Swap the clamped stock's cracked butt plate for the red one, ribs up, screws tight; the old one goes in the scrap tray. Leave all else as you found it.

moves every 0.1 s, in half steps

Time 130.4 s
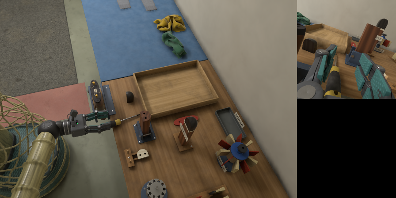C558 R462724361595516528530491405051e400679230

R496428506448490526500e503440488
R495440509451486527500e517420503
R496448511451484527500
R495450513452480529500
R492452517451478531500
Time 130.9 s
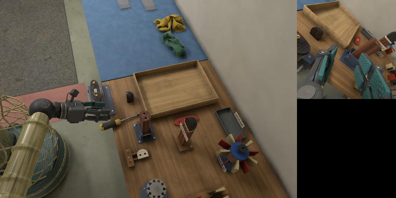C558 R461708363584547525545462420048e405655231

R491452519450472534500
R490454527450468536500e526378547
R487458534451464538500e529392559
R484466542454462539500e534404570
R482476552458458539500e538422579
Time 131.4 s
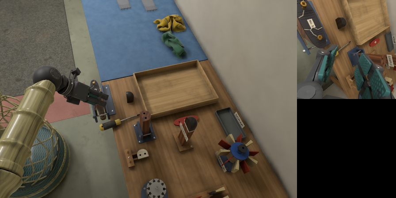C558 R457695371554583516581454464048e412625245

R480486557462456542500e544442586
R478496563466454542500e548464590
R478502567471452542500e550482594
R477510565478456539500e548500590
R477514561483462534500e544512581
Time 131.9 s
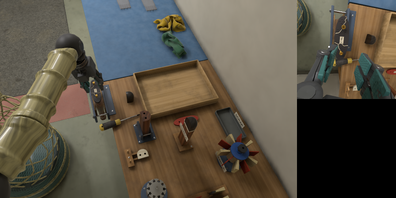C558 R451694388514599504598485514048e424616269

R485522540489472525500
R493528519494482516500
R498518505
R498506501499498503500
hold
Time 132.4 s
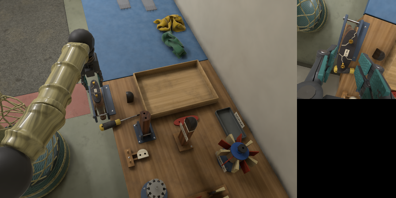C558 R449698394500600500596500529048e429620278

hold
R502516499
R502532499502502499500
R502544499
R501546497
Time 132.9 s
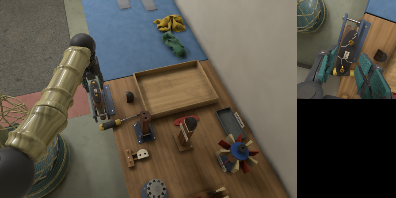C558 R449704394500600500596500528048e430623278

R499542498
R500532500
R501520502
R500512500
hold
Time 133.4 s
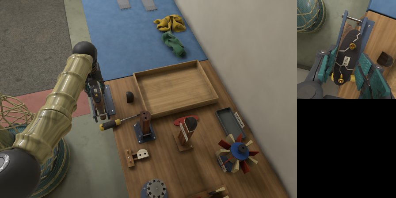C558 R449712394500600500596500528048e431626278

hold
R501500502500500500484
hold
R498500501
hold
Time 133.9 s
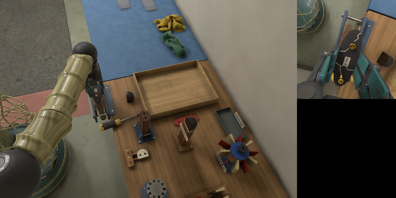C558 R449713394500600500596500528040e431626278

hold
hold
R500498500
R500492500
R500488500
R501488502
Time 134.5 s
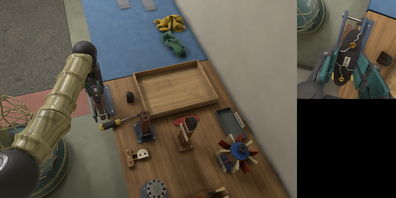C558 R449711394500600500596499528040e431626278

R501488502
R498488501
R498488501
R500490500
R500496500
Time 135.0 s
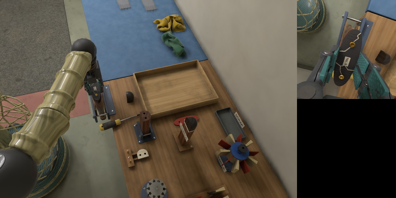C558 R449708394500600500596500528040e431624278

hold
hold
R501474502e498494495
R506448499e493482494
R531434495e491474495
R559438490e493478499
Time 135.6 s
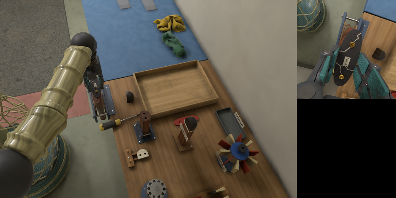C558 R452699393501600501596499528040e430621277

R586462485e499494503
R600488483e506510508
R608500481
R609500483
R606500482
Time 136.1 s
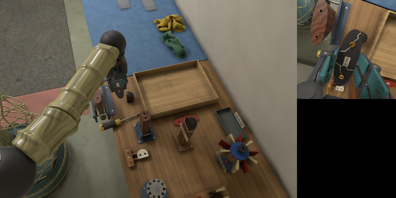C558 R479694388499600501596500528040e431622279

R606502482499500498500
R608502481
R608500481
R608500481
R607502484
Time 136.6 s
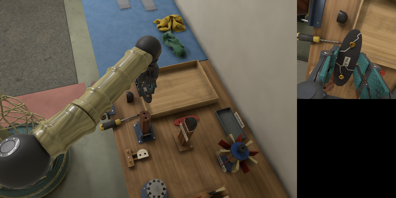C558 R508694383499600501596501528040e435626289

R607502484
R606506482
R604520483
R598536484
R583562489
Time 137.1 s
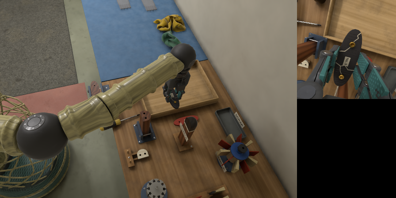C558 R537698378499600501596501528040e440635307

R564582491
R540588495
R521582497
R508564498
R501544502
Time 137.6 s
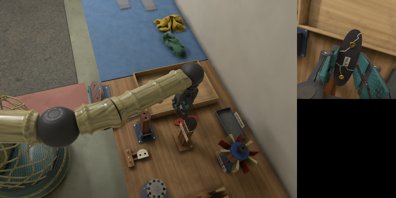C558 R547719376500600500596500528040e443648318

R499522503
hold
hold
hold
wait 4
B501500500
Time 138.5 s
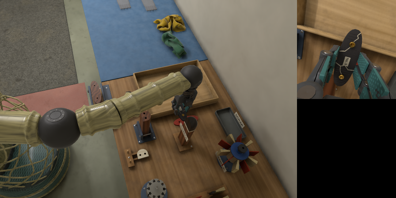C558 R547722377500600500596500528040e443650318

B502500500
R500500500 B502500500
B502500500
B503500500
B503500500
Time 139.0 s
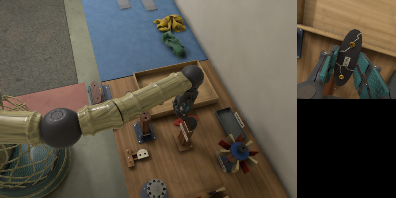C558 R548722377500600500596500528040e444650318

B503500500
B503500500
B504500500
B504500500
B504500500
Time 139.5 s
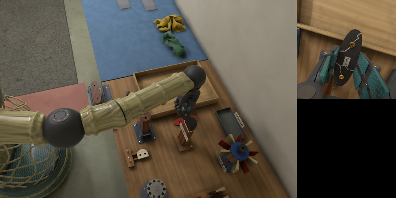C558 R550722377500600500596500528040e446650318

B504500500
B505500500
B505500500
B505500500
B505500500
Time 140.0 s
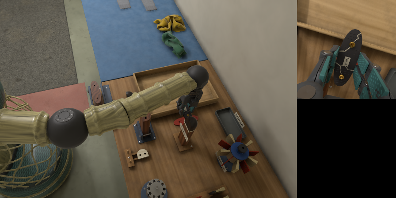C558 R553722377500600500596500528040e448650318

B505500500
B505500500
B506500500
B506500500
B505500500
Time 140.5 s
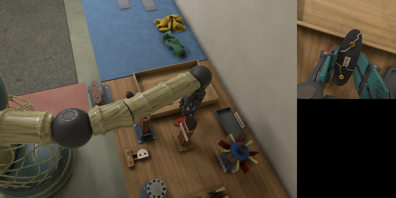C558 R556722377500600500596500528040e451650318

B505500500
B506500500
B506500500
B505500500
B505500500
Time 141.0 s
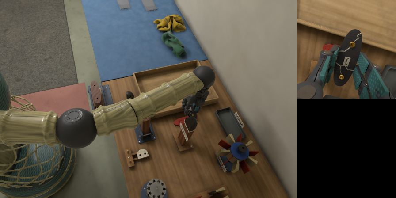C558 R559722377500600500596500528040e454650318

B505500500
B505500500
B505500500
B504500500
B504500500
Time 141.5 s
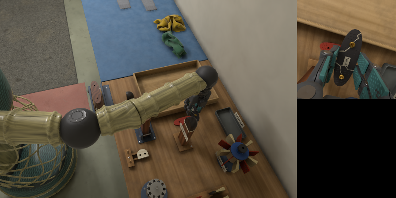C558 R561722377500600500596500528040e457650318

B504500500
B504500500
B503500500
B503500500
B503500500
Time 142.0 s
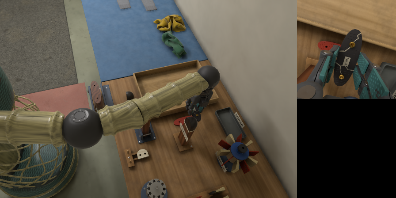C558 R563722377500600500596500528040e459650318

B503500500
hold
B502500500
hold
hold
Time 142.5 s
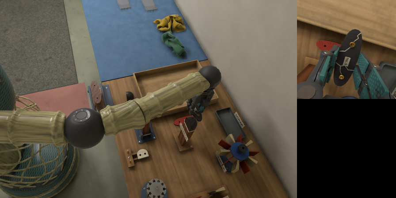C558 R564722377500600500596500528040e460650318

hold
B501500500
hold
hold
hold
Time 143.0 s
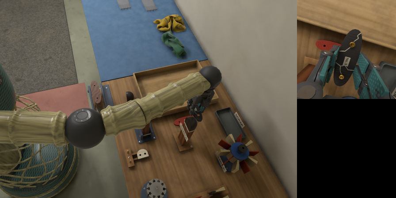C558 R564722377500600500596500528040e460650318

hold
hold
B501500500
B502500500
B502500500
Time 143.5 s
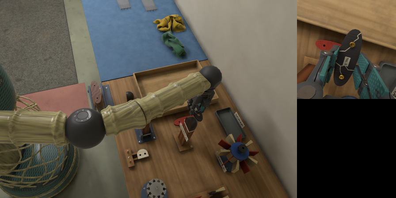C558 R565722377500600500596500528040e461650318

B502500500
B503500500
B503500500
B503500500
B503500500
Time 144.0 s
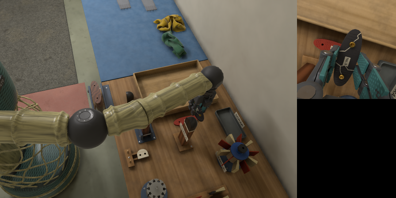C558 R566722377500600500596500528040e462650318

B504500500
B504500500
B504500500
B504500500
B505500500
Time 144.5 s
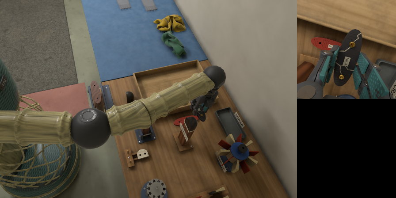C558 R568722377500600500596500528040e464650318

B505500500
B505500500
B505500500
B505500500
B505500500
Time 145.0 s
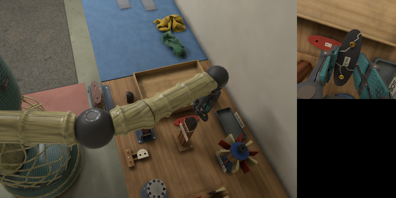C558 R571722377500600500596500528040e467650318

B506500500
B506500500
B505500500
B505500500
B506500500
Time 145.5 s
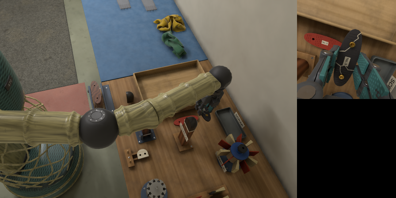C558 R574722377500600500596500528040e470650318

B506500500
B505500500
B505500500
B505500500
B505500500
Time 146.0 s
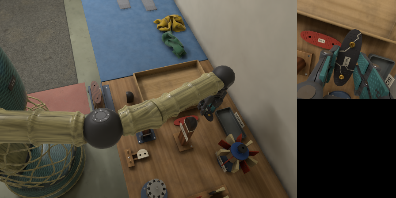C558 R577722377500600500596500528040e473650318

B504500500
B504500500
B504500500
B504500500
B504500500
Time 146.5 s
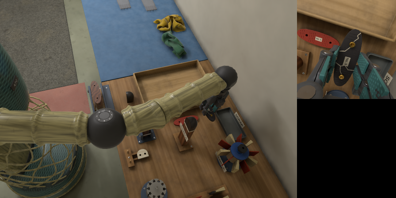C558 R579722377500600500596500528040e475650318

B504500500
B503500500
B503500500
hold
B502500500
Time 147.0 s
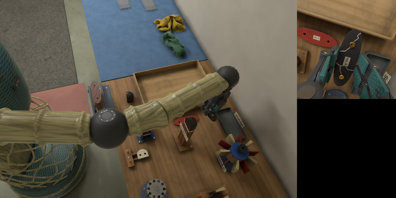C558 R581722377500600500596500528040e477650318

hold
B502500500
hold
hold
hold
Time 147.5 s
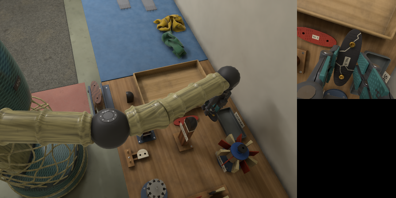C558 R582722377500600500596500528040e478650318

hold
B501500500
hold
hold
B501500500
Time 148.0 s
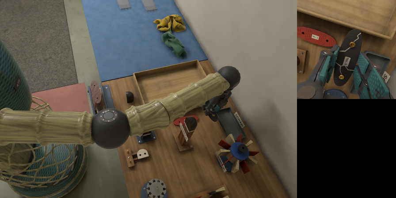C558 R582722377500600500596500528040e478650318

B502500500
B503500500
B503500500
B503500499
B503500499
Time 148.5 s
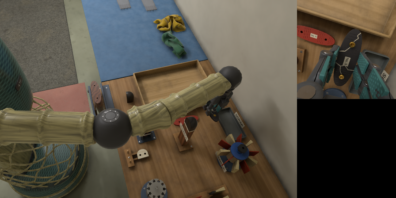C558 R583722377500600500596500528040e479650318

B503500500
B504500500
B504500500
B504500500
B505500500
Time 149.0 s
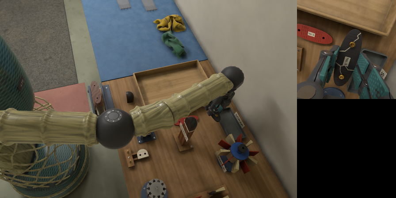C558 R585722377500600500596500528040e481650318

B505500500
B505500500
B505500500
B505500500
B505500500
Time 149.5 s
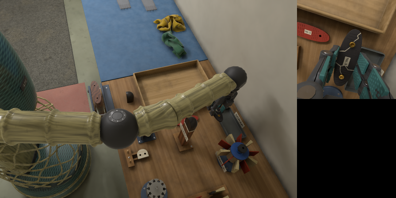C558 R588722377500600500596500528040e484650318

B505500500
B506500500
B506500500
B505500500
B505500500
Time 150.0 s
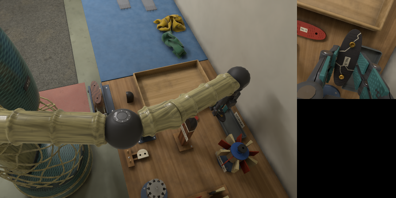C558 R591722377500600500596500528040e487650318

B505500500
B505500500
B505500500
B505500500
B505500500
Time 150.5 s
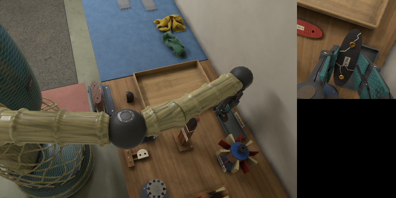C558 R594722377500600500596500528040e490650318

B505500500
B505500500
B505500500
B504500500
B503500500
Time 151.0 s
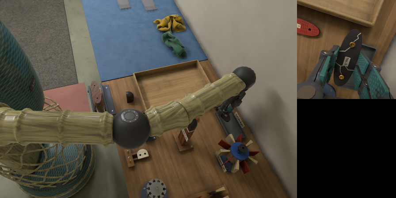C558 R597722377500600500596500528040e492650318

B503500500
B503500500
B503500500
B503500500
B503500500
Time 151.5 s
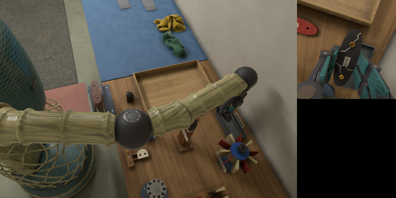C558 R598722377500600500596500528040e494650318

hold
B501500500
hold
B501500500
hold
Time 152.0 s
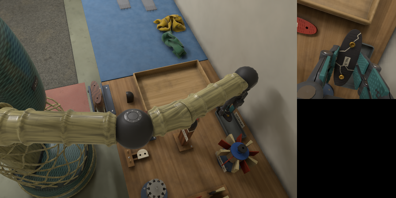C558 R599722377500600500596500528040e495650318

hold
hold
B501500500
hold
hold
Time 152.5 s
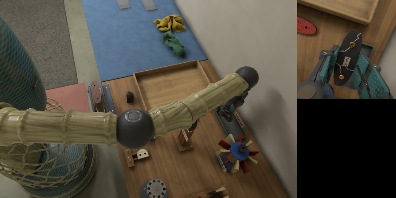C558 R599722377500600500596500528040e495650318

B501500500
B502500500
B503500500
B503500500
B503500500
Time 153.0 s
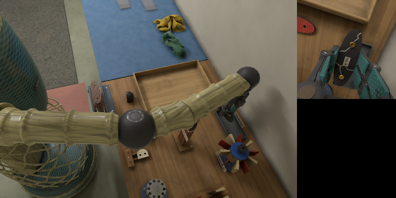C558 R600722377500600500596500528040e496650318

B503500500
B504500500
B505500500
B505500500
B505500500
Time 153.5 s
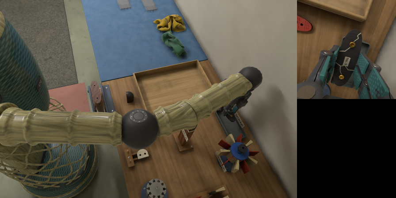C558 R602722377500600500596500528040e498650318

B505500500
B505500500
B505500500
B505500500
B505500500
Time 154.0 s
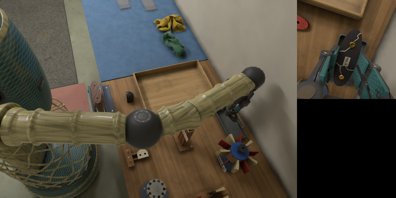C558 R605722377500600500596500528040e501650318

B505500500
B505500500
B505500500
B505500500
B505500500
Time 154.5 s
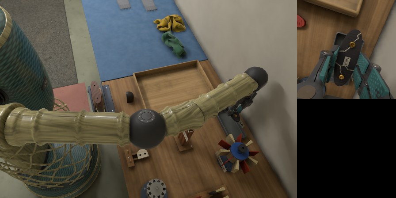C558 R608722377500600500596500528040e504650318

B505500500
B505500500
B504500500
B503500500
B503500500
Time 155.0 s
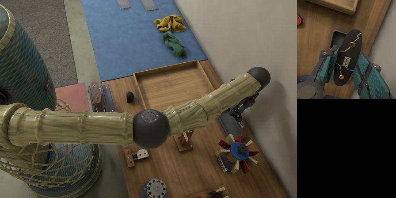C558 R610722377500600500596500528040e506650318

B503500500
B503500500
hold
hold
B501500500
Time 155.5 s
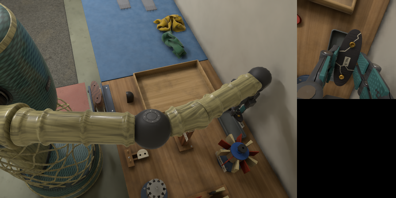C558 R611722377500600500596500528040e507650318

hold
hold
hold
hold
hold
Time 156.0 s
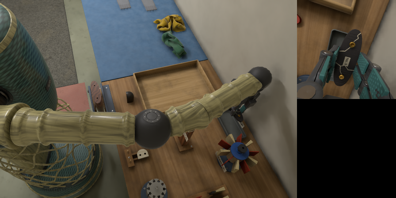C558 R611722377500600500596500528040e508650318

hold
R495522480
R490546465
R490566465
R494572477501498502500
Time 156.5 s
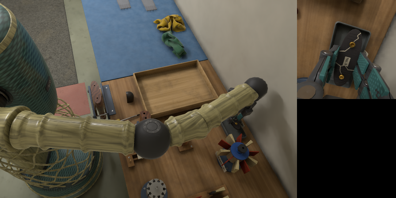C558 R610733371500600500596500528040e507653312

R497558493
R499534498
R497518499
R499512498499500498510
R500506500499500498506
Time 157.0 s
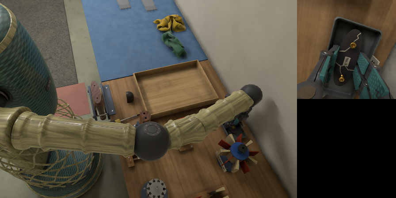C558 R610741370500600500596500529044e507659312

hold
hold
R500498500
hold
hold
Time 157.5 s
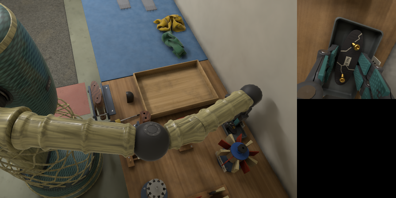C558 R610741370500600500596500529046e507659312

hold
hold
hold
hold
hold
R500476500
